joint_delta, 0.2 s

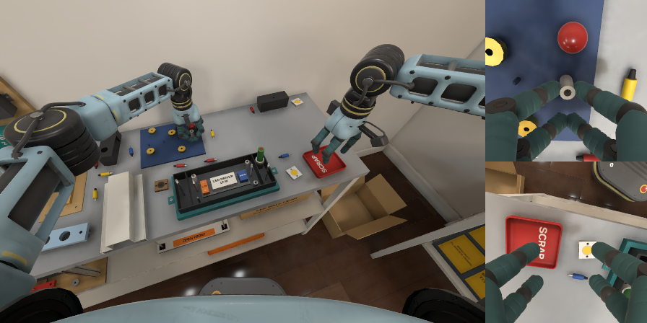R joints 112 55 -115 110 -80 80 110, 453 -232 951, 0 0 -100, -52 86 0, 47, tips 19 -32 131, 19 32 131, -19 32 131, -19 -32 131. L joints 80 19 -92 48 -94 79 -43, 611 180 836, 0 0 -100, 31 -95 0, 9, tips 18 13 131, 19 -12 131, -19 -5 131, -19 7 131. Torso joints 678. Base. Head 0 55. Camera 127 -1 1367, 57 0 -82, 0 -100 0

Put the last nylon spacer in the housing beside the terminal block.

R498496500497500499501499t500501500i500499500m500499500r500500500 L502499501499501502500491t500495498i500509497m500508497r500492497 B500500500
